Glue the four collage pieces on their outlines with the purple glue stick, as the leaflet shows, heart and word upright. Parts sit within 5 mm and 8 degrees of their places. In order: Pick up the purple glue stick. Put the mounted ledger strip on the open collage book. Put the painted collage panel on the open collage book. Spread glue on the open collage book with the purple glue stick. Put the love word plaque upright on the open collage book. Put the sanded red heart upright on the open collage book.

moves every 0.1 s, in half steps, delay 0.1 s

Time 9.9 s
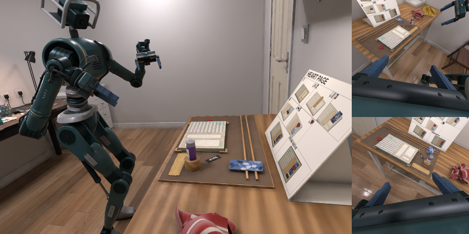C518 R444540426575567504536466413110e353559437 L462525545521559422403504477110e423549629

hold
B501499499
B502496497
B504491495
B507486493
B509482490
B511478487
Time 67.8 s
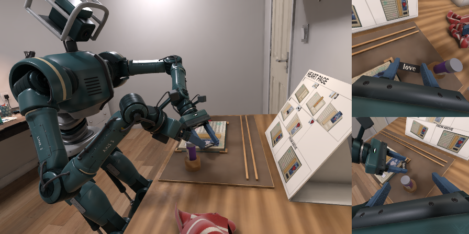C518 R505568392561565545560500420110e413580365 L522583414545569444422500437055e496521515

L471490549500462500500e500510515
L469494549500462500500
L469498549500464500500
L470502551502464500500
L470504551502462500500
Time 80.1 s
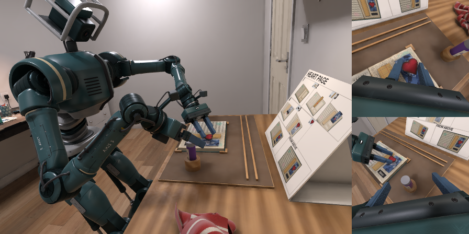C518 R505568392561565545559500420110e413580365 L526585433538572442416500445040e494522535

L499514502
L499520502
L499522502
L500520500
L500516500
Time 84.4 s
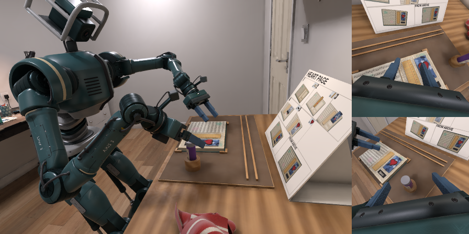C518 R505568393561565545560500420110e413580365 L533570454553569451432500426062e487516552

L536454592499468496540e467482556
L535460588499468496539e469490547
L531468583497470497500e468492545
L525474568497476497500
L519482551500482498500
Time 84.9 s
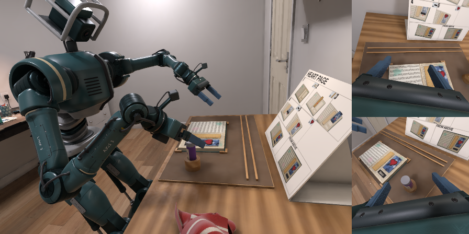C518 R505568393561565545560500420110e413580365 L542560477567566466455500411107e479513565

L511492528500488500500
L505496513
L501498504
hold
hold
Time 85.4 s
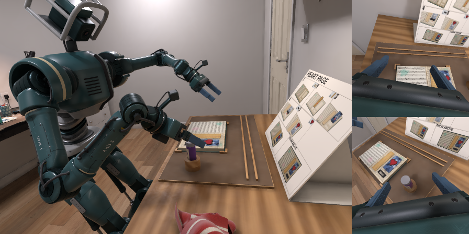C518 R505568393561565545560500420110e413580365 L543559481569566469460499409110e478513566

hold
R492488494
R484476487
R475462482
R469452477
R469452477
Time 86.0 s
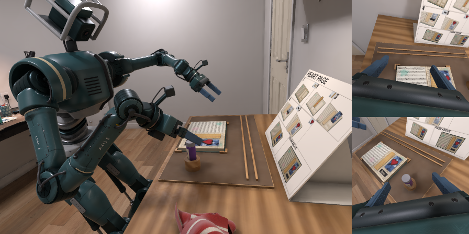C518 R501562390561565545559500420110e413578362 L543559481569566469460499409110e478513566

R474460480
R482474488
R492488494
R498496499
hold
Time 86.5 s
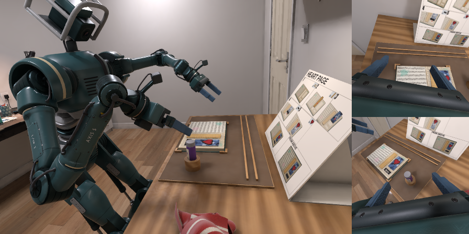C518 R496555386561566545559500420110e413575359 L543559481569566469460499409110e478513566

hold
hold
hold
hold
hold
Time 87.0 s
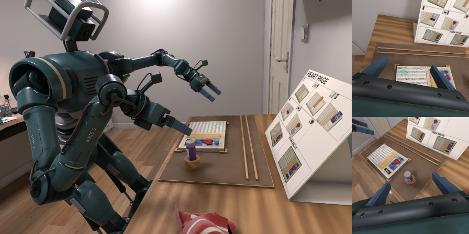C518 R495555386561566545559500420110e413575359 L543559481569566469460499409110e478513566

hold
hold
hold
hold
hold
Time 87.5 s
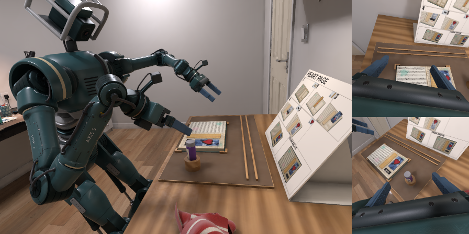C518 R495555386561566545559500420110e413575359 L543559481569566469460499409110e478513566

done
